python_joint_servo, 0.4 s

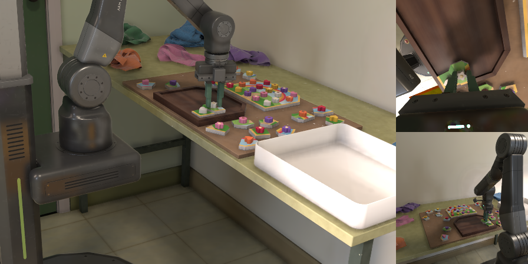R joints 4 24 107 0 48 -76, 422 -92 59, 0 0 -100, 95 -31 0, 22. Torso joints 366. Base. Camera -519 -1417 632, 52 77 -38, 84 -54 4
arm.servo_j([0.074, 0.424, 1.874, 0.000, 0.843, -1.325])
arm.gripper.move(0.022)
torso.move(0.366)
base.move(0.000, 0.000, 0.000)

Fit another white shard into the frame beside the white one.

arm.servo_j([0.078, 0.436, 1.880, 0.001, 0.825, -1.329])
arm.gripper.move(0.032)
